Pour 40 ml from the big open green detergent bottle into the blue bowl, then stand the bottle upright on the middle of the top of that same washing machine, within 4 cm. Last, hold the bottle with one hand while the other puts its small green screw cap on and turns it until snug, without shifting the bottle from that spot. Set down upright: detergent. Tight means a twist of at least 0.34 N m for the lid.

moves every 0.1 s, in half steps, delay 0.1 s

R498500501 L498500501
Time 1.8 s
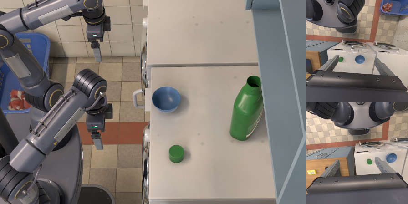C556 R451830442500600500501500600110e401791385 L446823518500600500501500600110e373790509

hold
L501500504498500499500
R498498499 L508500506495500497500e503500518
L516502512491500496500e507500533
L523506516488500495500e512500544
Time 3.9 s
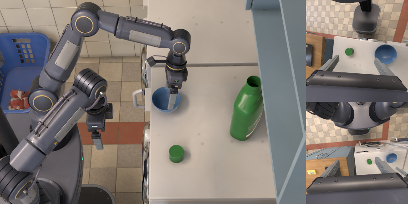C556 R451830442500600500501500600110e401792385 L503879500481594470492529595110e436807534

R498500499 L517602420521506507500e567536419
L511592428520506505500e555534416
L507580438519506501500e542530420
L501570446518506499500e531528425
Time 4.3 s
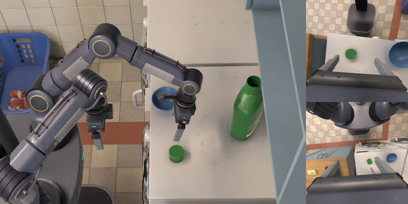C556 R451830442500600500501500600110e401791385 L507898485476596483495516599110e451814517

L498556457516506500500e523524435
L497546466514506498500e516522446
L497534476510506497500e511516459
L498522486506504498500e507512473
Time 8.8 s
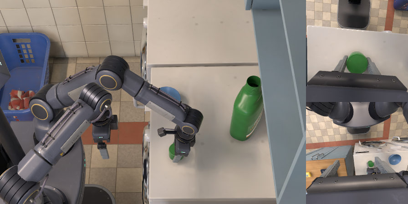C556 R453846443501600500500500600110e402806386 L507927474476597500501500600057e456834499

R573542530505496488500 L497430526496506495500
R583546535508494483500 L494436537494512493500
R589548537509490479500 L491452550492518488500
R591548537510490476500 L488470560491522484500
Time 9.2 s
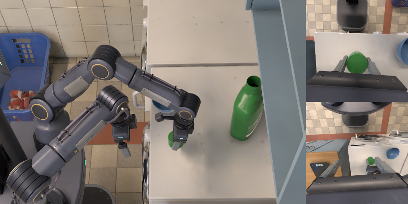C556 R471856450511599505495495600110e409806390 L506912481481598498507503600057e450827505

R592548539513488473500 L487482566488526480500
R592546539515488471500 L488488568488528480500
R592544539514486469500 L486490568488528479500
R592542539514486467500 L486488568488526479500
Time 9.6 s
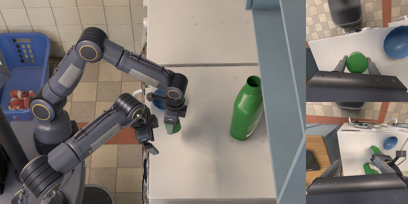C556 R491867458529594516485488598110e417808394 L504909495494600493528509596057e440819517

R589540537514486467500 L486488568488526479500
R587540536514486467500 L487488566488528480500
R584538535516486467500 L487488566488528480500
R584536535516486467500 L485488566488528479500
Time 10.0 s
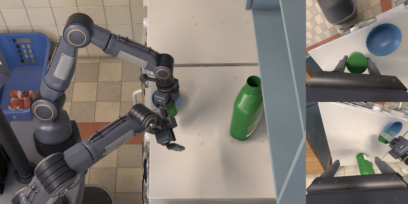C556 R511876466547583528471484594110e425811397 L501907510507598483548511587057e428815529

R578534534516486467500 L485488566488528479500
R576534533516486467500 L485486566488528479500
R571532530516486467500 L485486566488528479500
R570530526514486467500 L485486566488528479500
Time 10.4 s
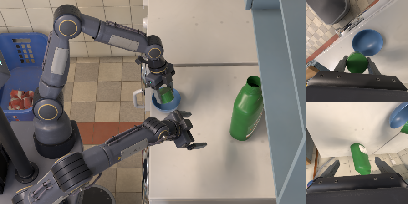C556 R528884474561567542458483589110e435816401 L499904524518594472566510574057e419814538

R566530527514486467500 L483486567488530479500
R561530526516486467500 L485486564488528479500
R559528525516486467500 L487488558488526480500
R556528524516486467500 L487490549489522484500
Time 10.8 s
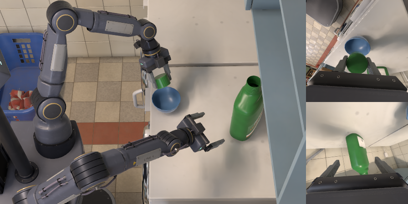C556 R540890479569549553446485583110e445823405 L496902537525588460579505561057e413815544

R552528521516486468500e554558529 L491492534492516488500
R547528520514486469500e553566525 L493494521496510493500
R541526520514486467500e552572516 L496496507499506496500
R537526514514488469500
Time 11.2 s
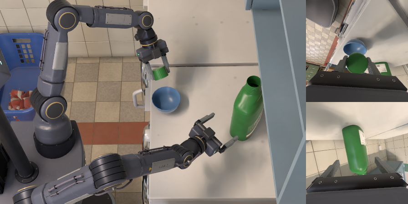C556 R552897485571527565435490575110e457836411 L494900545527583452587501550057e413817548

R529522513515488471500
R521516509512490476500
R512510505508494483500
R507506502505496488500
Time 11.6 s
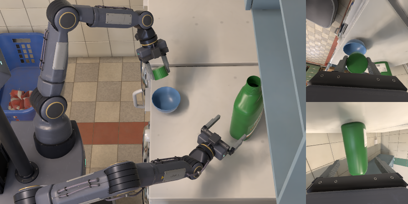C556 R559903488568504573427498568110e466851412 L494900546527583451587500549057e413817548

R502502499
R499500498501498498500
hold
R498498499500500500500 L498498499
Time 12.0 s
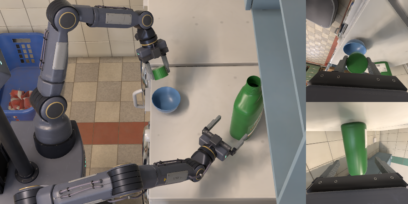C556 R560903488567500575425500567110e468855413 L494900546527583451587500549057e413817548

hold
hold
L497498497
R497496497
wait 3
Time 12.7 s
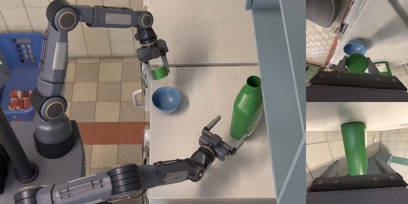C556 R560903488567500575425500567110e468854413 L494900546527583452587500549057e412816548

R504498505500498500500
R513500515500496500500
R525502530500494500500
R535504542
R541504549500498500500
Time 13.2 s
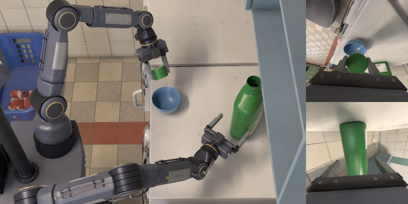C556 R563903492565500576424500565110e469858415 L494900546527583452587500549057e412817548

R541504551
R538502546
R532502539
R525500528
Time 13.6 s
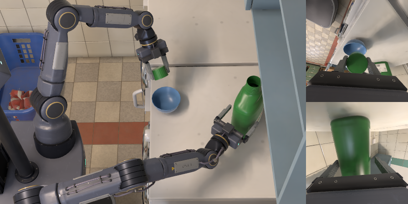C556 R572905503564500577423500564110e471871426 L494900546527583452587500549057e412816548

R514500519
R507498510
R502498506
L499498496
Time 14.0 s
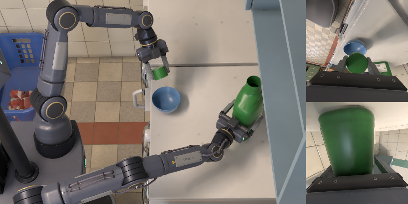C556 R576905508564500577423500564110e470882432 L494900546527583452587500549057e412816548

R498498501
hold
hold
R496498499500500500460
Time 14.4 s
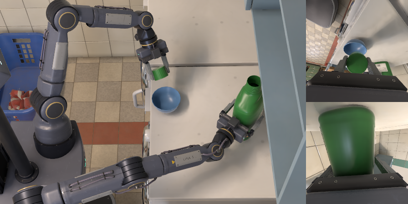C556 R577905508564500577423500564110e470883433 L494900545527583452587500549057e412816548

R496498499500500500460 L498498499
R498496499502500499460
hold
R496496499500500500460
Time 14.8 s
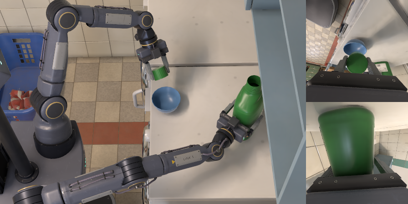C556 R577905508564500577423500564105e470883433 L494900545527583451587500549057e412816548

R496498499500500500490
R498498499500500500490
R498498499500500500490
R498498499500500500490
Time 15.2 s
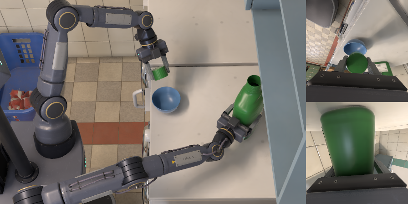C556 R577905508564500577423500564093e470883433 L494900545527583452587500549057e412816548

hold
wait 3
R495494497 L498494499
R495482497e500488500 L498484499e504486499
R495464497e501474502 L498468499e504470501
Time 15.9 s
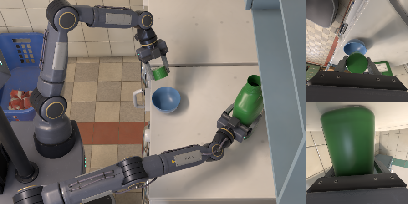C556 R577905508564500577423500564093e470883433 L494900545527583451587500549057e412816548

R495442497e501458502 L497452497e502458501
R495418497e500448500 L495442497e500456500
R497424497505500495490e500458500 L495448497e502458501
R495434497505500495490e499466502 L497456497e507460502
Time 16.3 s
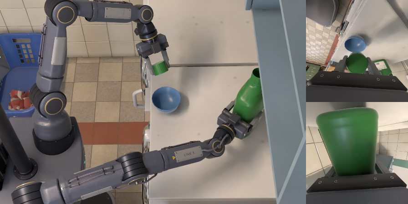C556 R577899509564503577423500564091e470874433 L494891546527583452587500549057e412808547

R495436497503500497490e501462502 L498456499e507460502
R495434497e501462502 L497456497e507462502
R495438497e501468502 L495458497e507462502
R495448497e501472502 L495456497e507462502
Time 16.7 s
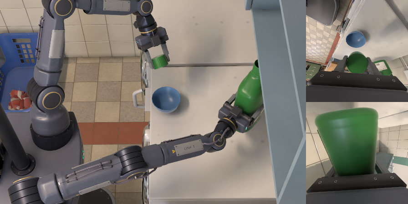C556 R577887509564502577423500564090e470863433 L494882546527583451587500549057e412799547

R495448497e501474502 L498460499e507462504
R495458497505500496500e501482502 L498472499e510468507
hold
hold
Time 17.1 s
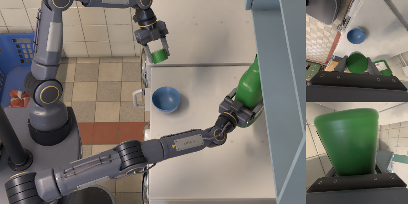C556 R577879509564502577423500564090e470856433 L494874546527583452587500549057e412791547

R496490495
R496482495505500495500
hold
R493488496503500495500
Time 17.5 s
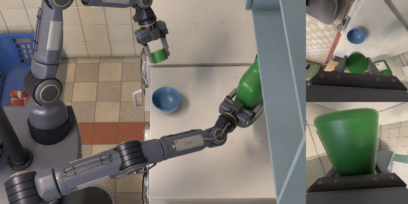C556 R577880509564502577423500564090e470857433 L494874546527583451587500549057e412790548

R486490494500502494500
R476492490497502490500
R461494486492502486500
R446500484486504479500
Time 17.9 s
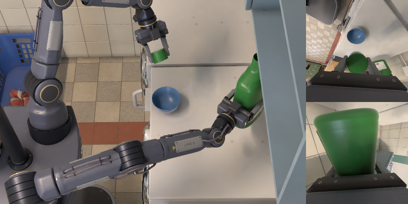C556 R575881508564501577423503564090e470852431 L494874546527583451587500549057e412790548

R431504484483504476500
R425506486482504474500
R423508484479506470500
R425508484479506470500
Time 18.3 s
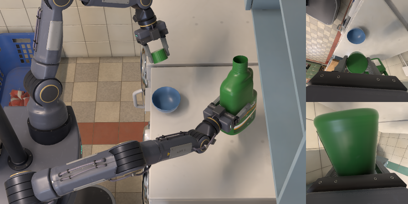C556 R564884505567502574427520565090e470838423 L494874546527583451587500549057e412790548

R424508482479504470500e482460516
R424510482479504470500e482466524
R427510485479504470500e484474523
R427510485477504469500
